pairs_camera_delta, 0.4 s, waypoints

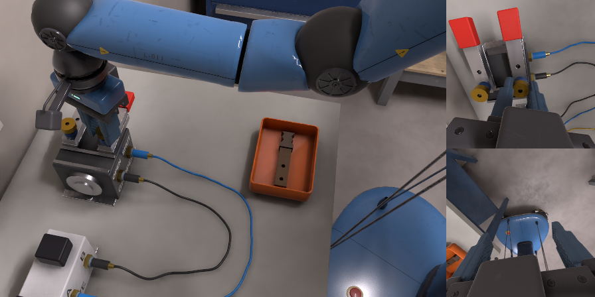R 166 -381 893, -2 56 83, 61 -65 45, 94. L -191 -29 723, -2 56 83, 85 44 -28, 24. Base. Camera 721, 2 -56 -83

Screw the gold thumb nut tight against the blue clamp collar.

R: position x=+0 y=+0 z=+0 | L: position x=+0 y=-1 z=-1 rotation rx=-0.9 ry=+27.9 rz=+41.5 grip=-24 | base forward=+0 left=+0 turn_left=+0.0
